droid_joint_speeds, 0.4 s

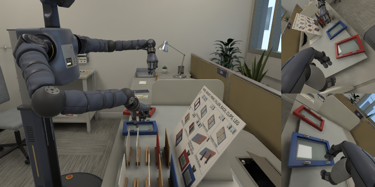R joints 55 49 -78 105 79 -36 -21, 487 -88 114, 6 15 -99, 37 91 16, 33, tips 15 24 124, 24 72 125, 6 73 125, -10 40 65, -21 39 59. L joints 72 71 -68 72 119 -87 -81, 503 445 266, 0 0 -100, -16 99 0, 32, tips 15 -23 124, 24 -70 125, 7 -71 126, -10 -40 66, -21 -39 59. Torso joints 727. Base. Camera 600 -990 541, -11 95 -29, 99 11 -1

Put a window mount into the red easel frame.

[-0.06, 0.26, 0.08, 0.31, -0.82, -0.07, 1.16, 0.67, 0.000, 0.003, 0.002, 0.000, -0.005, -0.001, 0.000, -0.004, 0.002, 0.000, 0.000, 0.004, -0.001, -0.002, 0.003, 0.00, 0.00, 0.00, 0.00, 0.00, 0.00, 0.00, 0.67, 0.000, 0.000, 0.000, 0.000, 0.000, 0.000, 0.000, 0.000, 0.000, 0.000, 0.000, 0.000, 0.000, 0.000, 0.000, -0.001, 0.000, 0.000, 0.000]
